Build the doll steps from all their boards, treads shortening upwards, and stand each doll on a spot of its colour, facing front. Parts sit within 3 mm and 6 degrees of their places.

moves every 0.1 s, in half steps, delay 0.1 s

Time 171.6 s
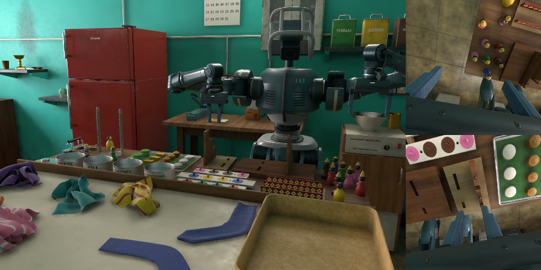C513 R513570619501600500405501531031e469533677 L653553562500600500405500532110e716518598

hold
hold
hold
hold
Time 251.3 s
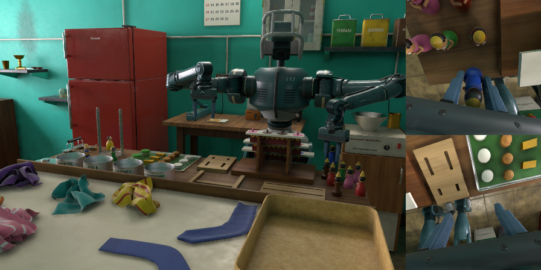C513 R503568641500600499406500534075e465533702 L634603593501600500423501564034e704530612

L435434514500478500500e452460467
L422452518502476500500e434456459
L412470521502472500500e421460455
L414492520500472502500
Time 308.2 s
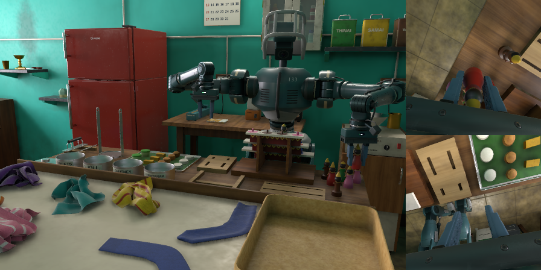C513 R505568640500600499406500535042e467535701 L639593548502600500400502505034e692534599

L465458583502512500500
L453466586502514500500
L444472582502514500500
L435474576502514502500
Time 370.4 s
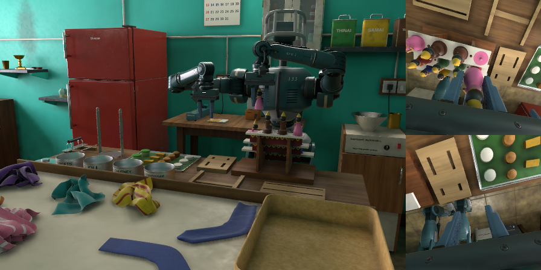C513 R505569640500600499406500534042e467535701 L556551588501600501405500532034e629509597

L489574496e496530491
L496550499e501520494
L498524500
L500506500
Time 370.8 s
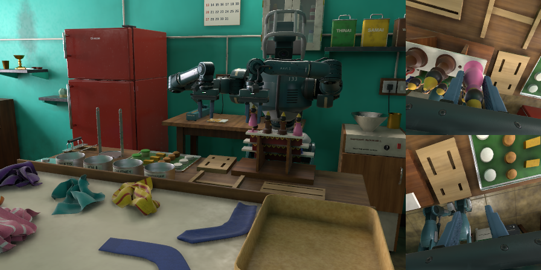C513 R505569640500600499406500535042e467535701 L552567588501600501405500532034e627515596

hold
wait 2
L500502500
L500506498498500502500
L500510498
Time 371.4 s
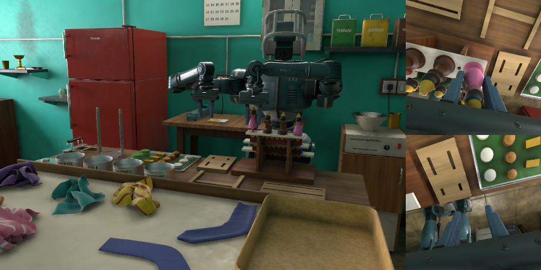C513 R505569640500600499406500535042e467536701 L552568588500600500405500532034e627516596

L502510500
L500510500
L500512500
L500512500
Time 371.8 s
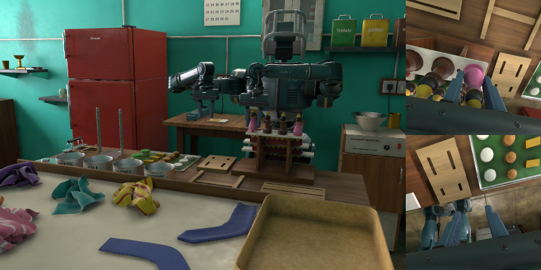C513 R505569640500600499406500534042e467536701 L552570588499600500405499532034e627517595

L500510500
L500506500
hold
hold
L500502500500500500510
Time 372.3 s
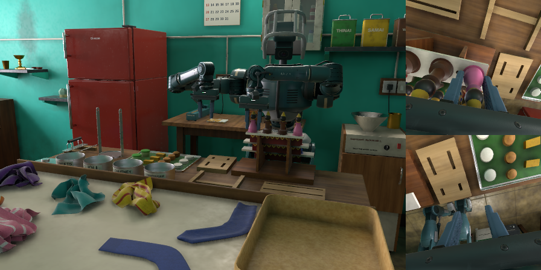C513 R505569640500600499406500534042e467536701 L552572588499600500405499532034e627518595

L500502500500500500508
hold
hold
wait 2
L500482500
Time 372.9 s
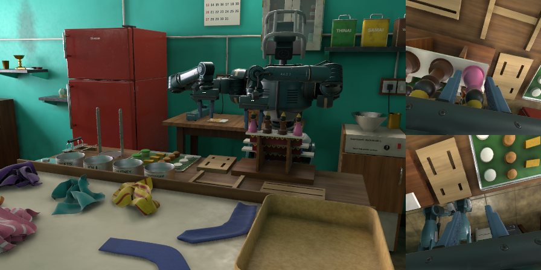C513 R505569640500600499406500535042e467536701 L552572588499600500405499532042e627518595

L500460500
L500432502
L504414501
L518416500e511456512
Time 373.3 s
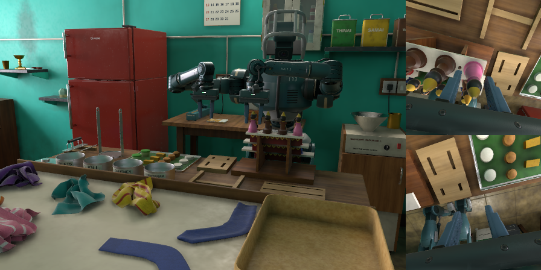C513 R505569640500600499406500535042e467536701 L552564588499600500405499532042e627515596

L535434502
L566464502
L591492503
L605512501e604502481
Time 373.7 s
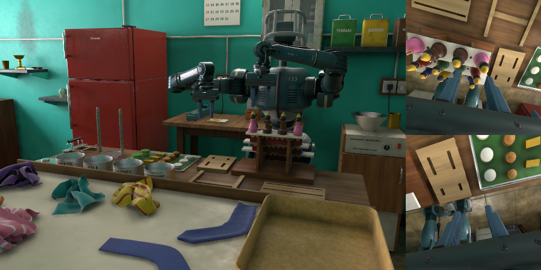C513 R505569640500600499406500535042e467535701 L560550588499600500405499532042e635507596

L607524503500502498500e608510486
L608530505e605516493
L607532503e607520501
L607530503
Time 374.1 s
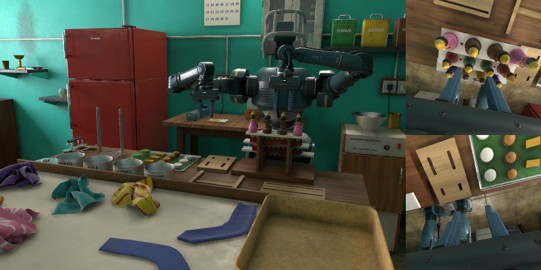C513 R505569640500600499406500534042e467535701 L584554589499600499406500533042e659509593

L610532504
L609532503
L607530503
L605528503
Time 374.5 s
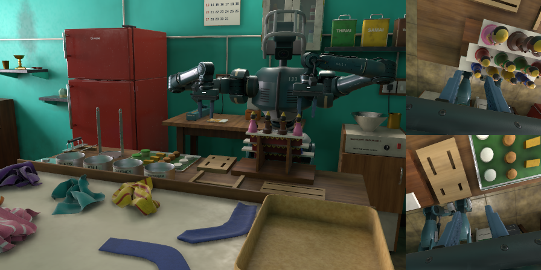C513 R505569640500600499406500535042e467536701 L608560590499600500406499533042e682516597

L607530503e593532551
L603528502e584530557
L593526502500500498500
L572520502
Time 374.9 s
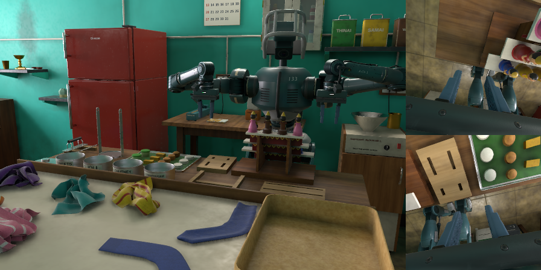C513 R505569640500600499406500534042e467535701 L631567591499600500406499533042e703523608

L548512502
L522506499
hold
hold
